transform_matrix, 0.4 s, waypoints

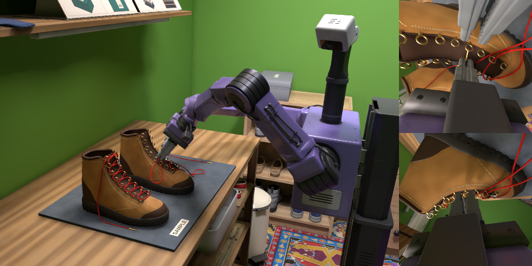R 596 32 138, 22 80 -55, -79 -19 -58, 12. L 584 104 131, 54 23 -81, -79 -19 -58, 3. Base. Camera 58 1267 671, 30 -89 -34, -94 -33 4
right matrix: 0.571 -0.791 0.220 0.596 -0.567 -0.186 0.803 0.032 -0.594 -0.583 -0.554 0.138; gripper: 0.012
left matrix: 0.286 -0.790 0.543 0.584 -0.955 -0.189 0.229 0.104 -0.078 -0.584 -0.808 0.131; gripper: 0.003
base: 0.000 0.000 0.000

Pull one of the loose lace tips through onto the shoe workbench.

right matrix: 0.568 -0.791 0.229 0.600 -0.576 -0.183 0.796 0.049 -0.588 -0.584 -0.560 0.126
left matrix: 0.206 -0.788 0.580 0.589 -0.978 -0.190 0.090 0.093 0.039 -0.585 -0.810 0.128; gripper: 0.000
base: 0.000 0.000 -0.001
